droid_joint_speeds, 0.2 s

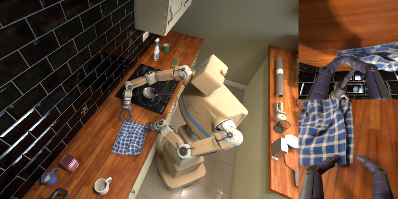R joints 57 38 -59 47 -61 12 127, 522 -289 930, 30 58 -76, 79 -60 -14, 40, tips 0 -29 146, 0 28 147. L joints 47 -8 -88 74 -20 -49 -18, 382 -170 926, 46 -52 -72, 74 67 0, 0, tips 0 3 145, 0 -6 146. Torso joints 630. Camera 625 515 2165, -24 -60 -77, -94 34 3

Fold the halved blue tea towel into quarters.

[0.04, -0.02, -0.03, -0.09, 0.01, 0.03, -0.05, 0.68, 0.000, 0.000, 0.000, 0.000, 0.000, 0.000, 0.00, 0.00, 0.00, 0.00, 0.00, 0.00, 0.00, 1.00, 0.000, 0.000, 0.000, 0.000, 0.000, 0.000, 0.000]
